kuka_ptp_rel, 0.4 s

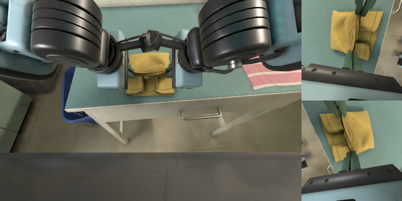R joints 142 33 -95 130 -107 75 9, 465 -56 854, 44 21 -87, 89 0 45, 5. L joints 125 32 -79 131 68 -92 3, 463 60 854, 45 -18 -88, -89 1 -46, 5. Torso joints 250. Base. Head 0 62. Camera 225 0 1130, 47 0 -88, 0 -100 0

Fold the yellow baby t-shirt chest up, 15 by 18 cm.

R: PTP_REL {A1 -0.17, A2 -0.38, A3 -0.54, A4 1.03, A5 -1.69, A6 0.61, A7 1.35}
R: GRIP(6.6)
L: PTP_REL {A1 -0.49, A2 -0.03, A3 -0.61, A4 0.89, A5 -1.42, A6 -0.04, A7 0.79}
L: GRIP(6.8)
